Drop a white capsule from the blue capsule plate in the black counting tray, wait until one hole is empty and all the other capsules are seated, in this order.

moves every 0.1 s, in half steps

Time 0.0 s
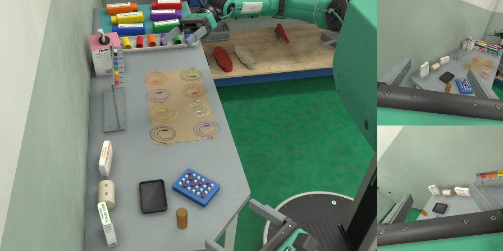C543 R490659506434516427436539566110e589681608 L517656350429512570571506571110e611721335

R502498501500500500495 L502498501
R503504490503502499500
R504514474508504494486
R505526451514506488500
R507538433518510483488
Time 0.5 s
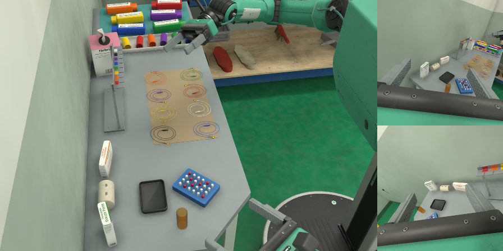C543 R490664498433526431441537571085e584685603 L517656350429512570571506571110e611721335

R507544420521512482500
R509546415523514480488
R509546415525514481500
R511548415526512479488
R511548413526512479500
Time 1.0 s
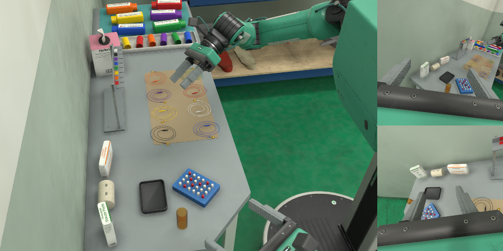C543 R492677475432552448457529585059e560698580 L517656350429512570571505571110e611721335

R511548415524514478489
R512548418524514478500
R512550418526512479492
R511554421523512480500e444492400
R511558428521512482494e449468424
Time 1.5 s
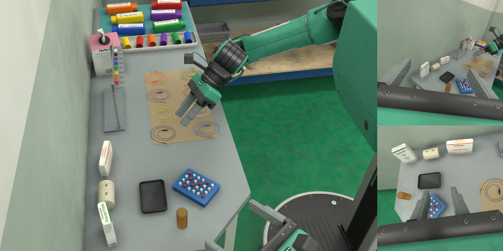C543 R494690454439572468471517594040e541699550 L517656350429512570570505571110e611721335

R510562436520510483500e449448443
R510566444518508485497e454442455
R509572453515508486500e469464454
R508574456513508487500e483490448
R507574465509506490500e494506454
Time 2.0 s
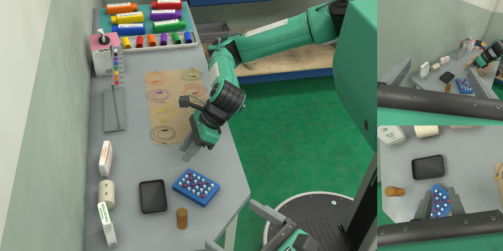C543 R496711438448584487482504598031e531689536 L517656350429512570571505571110e612721335

R507574471509504492500e502516463
R506560481506504494500
R504542487504502495500
R504522495
hold
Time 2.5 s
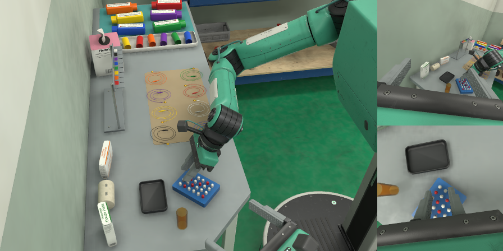C543 R497724433452587492484500599031e532693529 L517656350429512570571505571110e612721335

hold
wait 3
R501496503
hold
hold
R501500503500500500497
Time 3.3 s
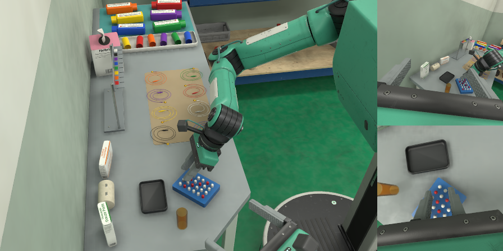C543 R497724433452587492484500599030e532693529 L517656350429512570571505571110e612721335

R497504501
R490510499500500500497
R484516499
R484518499500498500497
R486518498
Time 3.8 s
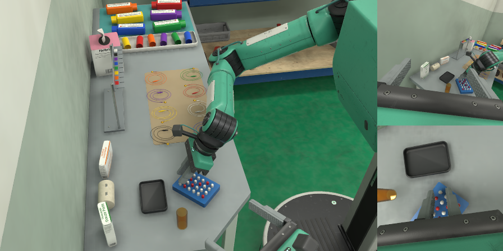C543 R493727433452587492483500599022e532694529 L517656350429512570571505571110e612721335

R490518499499500502497
R494516500
R497514503500500500497
R499510502
R499506502
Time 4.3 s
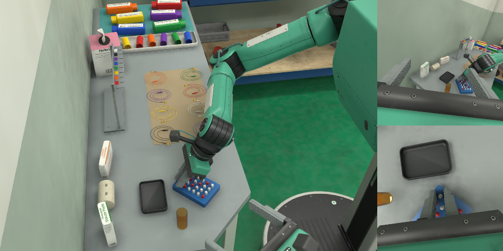C543 R491732432452587492483500599016e533695528 L517656350429512570571505571110e612721335

hold
hold
R501498503500500500497
hold
R501498503500500500497
